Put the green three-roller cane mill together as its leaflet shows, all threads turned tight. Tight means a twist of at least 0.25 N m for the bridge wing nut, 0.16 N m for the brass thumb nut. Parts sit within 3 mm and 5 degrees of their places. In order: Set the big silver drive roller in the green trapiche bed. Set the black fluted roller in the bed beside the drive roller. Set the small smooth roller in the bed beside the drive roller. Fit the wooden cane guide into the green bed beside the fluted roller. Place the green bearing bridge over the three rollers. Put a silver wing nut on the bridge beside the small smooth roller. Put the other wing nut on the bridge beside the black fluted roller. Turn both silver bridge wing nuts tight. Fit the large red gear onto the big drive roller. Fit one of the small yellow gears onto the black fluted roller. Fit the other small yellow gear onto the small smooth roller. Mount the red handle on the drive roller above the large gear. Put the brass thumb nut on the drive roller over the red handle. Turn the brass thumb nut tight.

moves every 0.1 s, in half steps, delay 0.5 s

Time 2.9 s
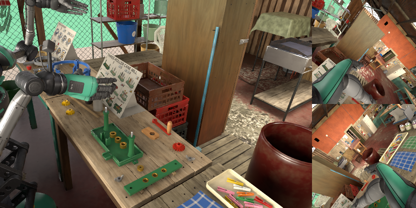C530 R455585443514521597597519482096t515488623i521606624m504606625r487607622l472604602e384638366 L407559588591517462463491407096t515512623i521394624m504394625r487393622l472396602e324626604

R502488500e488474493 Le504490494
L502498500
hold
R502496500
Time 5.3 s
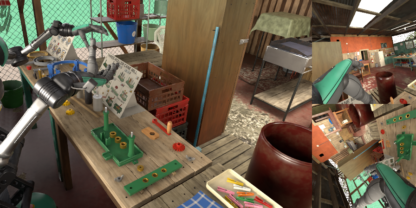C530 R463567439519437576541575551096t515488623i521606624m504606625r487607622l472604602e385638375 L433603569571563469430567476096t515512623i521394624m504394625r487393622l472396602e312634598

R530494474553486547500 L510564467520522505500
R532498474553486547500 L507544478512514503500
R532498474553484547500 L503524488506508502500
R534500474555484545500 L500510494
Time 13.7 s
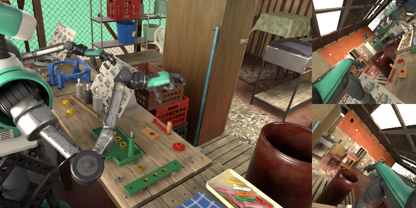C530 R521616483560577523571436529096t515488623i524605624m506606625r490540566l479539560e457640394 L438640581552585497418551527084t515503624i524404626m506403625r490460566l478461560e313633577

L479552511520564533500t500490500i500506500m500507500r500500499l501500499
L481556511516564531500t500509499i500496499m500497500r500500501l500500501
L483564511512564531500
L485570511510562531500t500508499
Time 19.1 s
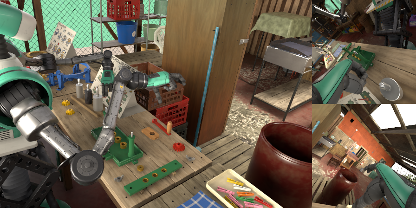C530 R521616483560577523571436529096t515488623i524605624m506606625r490540566l479539560e457640394 L443676573499600500488500599000t517449616i522442623m506448621r490459558l478460553e365634572

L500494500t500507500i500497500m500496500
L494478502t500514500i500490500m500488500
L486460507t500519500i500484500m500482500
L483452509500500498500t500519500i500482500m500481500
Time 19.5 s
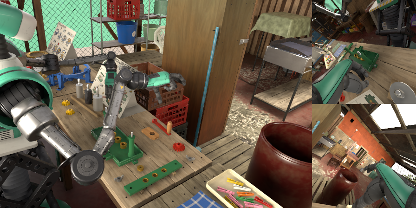C530 R520616483560577523571436529096t515488623i524605624m506606625r490540566l479539560e457640394 L445675571499600501488499599003t515460624i524442625m506444625r490460566l478461559e367633572

L479454511t500519500i500482500m500482500
L477458515t500519500i500482500m500482500
L471464520t500517500i500484500m500484500
L465474524
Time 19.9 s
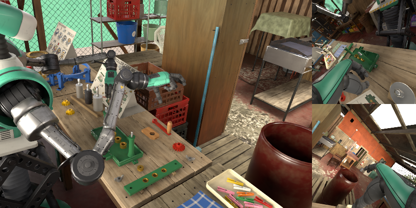C530 R521616483560577523571436529096t515488623i524605624m506606625r490540566l479539560e457640394 L444671572499600501488499599021t515470624i524435626m506435625r490460566l478461559e366632573

L460484528e465486518
L458494531e461482520
L458500531e463488516
L462512528
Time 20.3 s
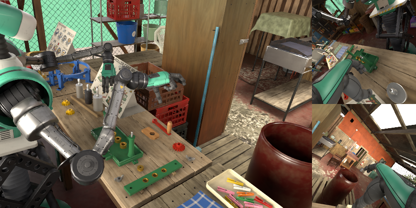C530 R521616483560577523571436529096t515488623i524605624m506606625r490540566l479539560e457640394 L439662575500600501488499599066t515493625i524413626m506413625r490460566l478461559e362630575

L467522524
L479536515
L489546509
L494552502
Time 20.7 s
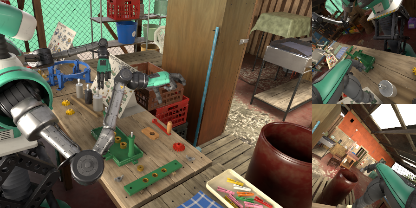C530 R521616483560577523571436529096t515488623i524605624m506606625r490540566l479539560e457640394 L431661581500600501488499599076t515499624i524408626m506408625r490460566l478461559e355628579

L498550502
L500544500
L500534500
L500518498
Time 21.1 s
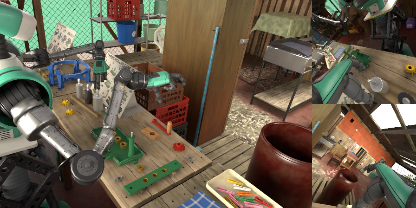C530 R521616483560577523571436529096t515488623i524605624m506606625r490540566l479539560e457640394 L426669585500600500488500599076t515499624i524408626m506408625r490460566l478461559e351630580

hold
L500498500
hold
hold
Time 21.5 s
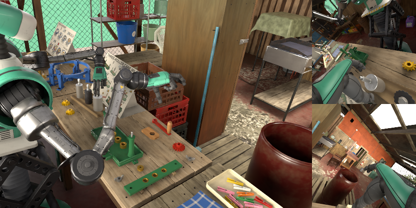C530 R521616483560577523571436529096t515488623i524605624m506606625r490540566l479539560e457640394 L426677585500600500488500599076t515499624i524408626m506408625r490460566l478461559e351633578

L500514500
L500528500
L500540500
L500540500
L500534500
L500522500
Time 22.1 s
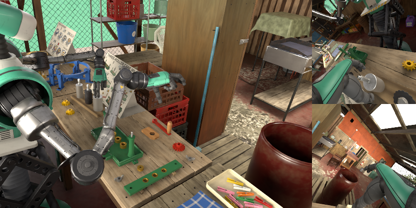C530 R521616483560577523571436529096t515488623i524605624m506606625r490540566l479539560e457640394 L426678585500600500488500599076t515499624i524408626m506408625r490460566l478461559e351634578

L500512500
L500504500
hold
hold
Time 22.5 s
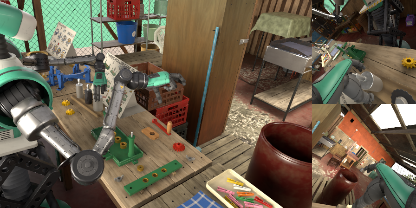C530 R521616483560577523571436529096t515488623i524605624m506606625r490540566l479539560e457640394 L426686585500600500488500599076t515499624i524408626m506408625r490460566l478461559e351636577

hold
Lt500495500i500504500m500505500
hold
Lt500495500i500504500m500505500
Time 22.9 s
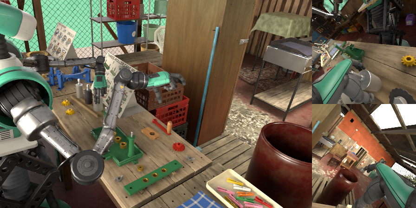C530 R521616483560577523571436529096t515488623i524605624m506606625r490540566l479539560e457640394 L426688585500600500488500599076t515499624i524408626m506408625r490460566l478461559e352637576

Lt500495500i500504500m500505500
Lt500495500i500504500m500505500
Li500504500m500505500
Lt500496500i500504500m500505500
Lt500496500i500504500m500505500
Lt500496500i500504500m500505500
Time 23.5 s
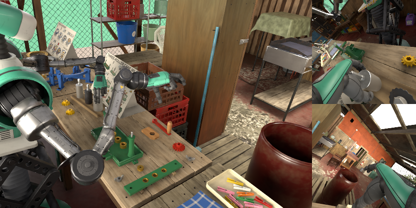C530 R521616483560577523571436529096t515488623i524605624m506606625r490540566l479539560e457640394 L426688585500600500488500599066t515493624i524412626m506413625r490460566l478461559e352637576

Lt500496500i500505500m500501500
Lt500501500i500505500
Lt500493500i500503500m500504499
Lt501475495i499511498m500513496r500499498l500500498
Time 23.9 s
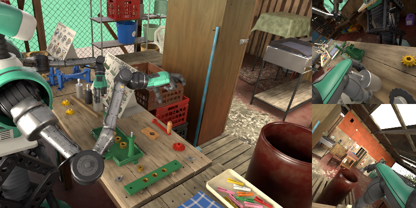C530 R521616483560577523571436529096t515488623i524605624m506606625r490540566l479539560e457640394 L426688585500600500488500599055t515488624i524418626m506419625r490460566l478461559e352637576

Lt503458488i498520496m499521494r500500497l501500497
Lt504455484i498523495m499523493
Lt505454483i498525494m499525492r500500497l501499497
Lr500500497
Ll500500498
Lr500500497l500500498
hold
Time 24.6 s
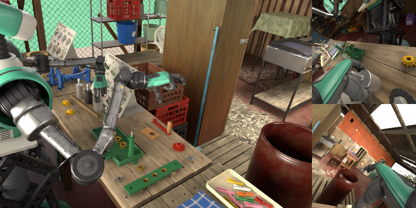C530 R521616483560577523571436529096t515488623i524605624m506606625r490540566l479539560e457640394 L426688585500600500488500599048t515484624i524421625m506421625r490460564l479461557e352637576

Lr500499497l500499498
L500492500
L500478500
L500468500r499499498l500499499
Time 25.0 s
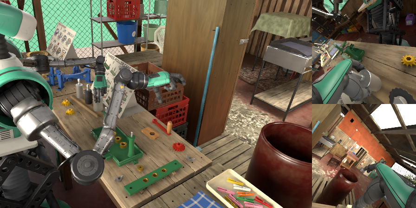C530 R521616483560577523571436529096t515488623i524605624m506606625r490540566l479539560e457640394 L426688585500600500488500599048t515484624i524421625m506421625r490460560l479460554e352637576

L500460498
L500462496
L500462496
Lr500498499e498490504
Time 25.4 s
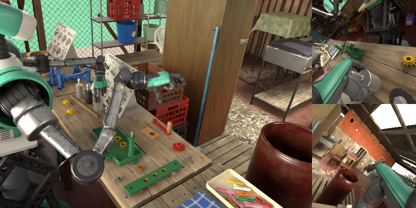C530 R521616483560577523571436529096t515488623i524605624m506606625r490540566l479539560e457640394 L426687585499600500488500599048t515484625i524421625m506421625r491459558l479459552e352636577

hold
hold
hold
hold
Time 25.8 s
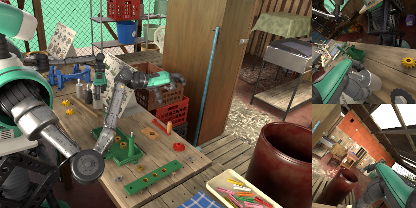C530 R521616483560577523571436529096t515488623i524605624m506606625r490540566l479539560e457640394 L426683586500600500488500599048t516484625i524421625m506422625r490458556l478459551e351635577

hold
L498486494
hold
L498486496
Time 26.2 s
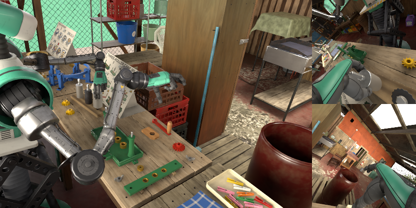C530 R521616483560577523571436529096t515488623i524605624m506606625r490540566l479539560e457640394 L426682586500600500488500599048t516484625i524421625m506422625r490457556l478459551e351635578

hold
hold
L508476494
L519464487
